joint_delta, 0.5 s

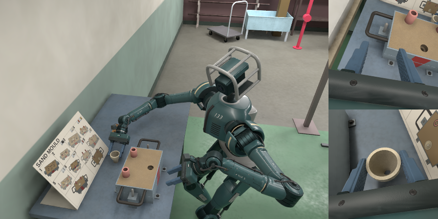R joints 70 32 -71 69 -75 42 -40, 658 -79 55, 43 72 -54, 85 -52 -1, 56. L joints 149 90 -130 126 87 -52 -162, 464 309 228, 75 -33 -57, -39 -92 1, 50. Torso joints 332. Base. Camera 707 1007 1067, -25 -79 -56, -96 29 1

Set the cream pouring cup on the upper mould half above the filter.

R532509497522492517540488 L500501500500500500500500 B500500500
